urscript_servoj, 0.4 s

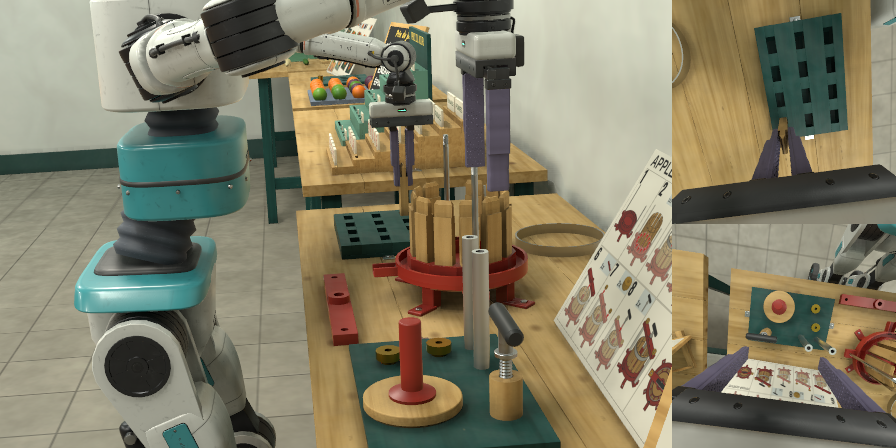R joints 112 67 -97 94 100 -103 27, 450 -400 303, 0 0 -100, -1 100 0, 128. L joints 83 74 -96 93 -92 78 -70, 437 455 103, 0 0 -100, -100 -1 0, 15. Torso joints 377. Base. Camera 229 -1552 554, 3 97 -26, 100 -4 -5
servoj([1.9580, 1.1645, -1.6949, 1.6344, 1.7408, -1.7892, 0.4702]) # right
rq_move(0) # right
servoj([1.4499, 1.2878, -1.6726, 1.6167, -1.6108, 1.3563, -1.2268]) # left
rq_move(225) # left
set_torso([0.377])
set_base([0.000, 0.000, 0.0000])

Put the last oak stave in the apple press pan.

servoj([1.5163, 1.3014, -1.6204, 1.6537, -1.5898, 1.4709, -1.1821]) # left
rq_move(255) # left
set_base([0.000, 0.000, 0.0001])
